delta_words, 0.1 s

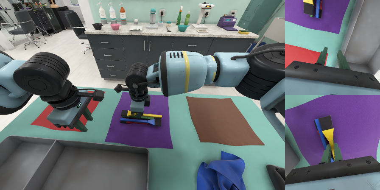R -16 401 268, -1 100 1, 10 0 100, 11. L -201 331 180, 1 100 0, -11 0 -99, 33. Base. Head 0 46. Camera 1261, 0 72 70, 100 0 0

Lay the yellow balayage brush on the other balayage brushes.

R down 8 away 1 tipaway 0 close 3 L right 0 B500500500
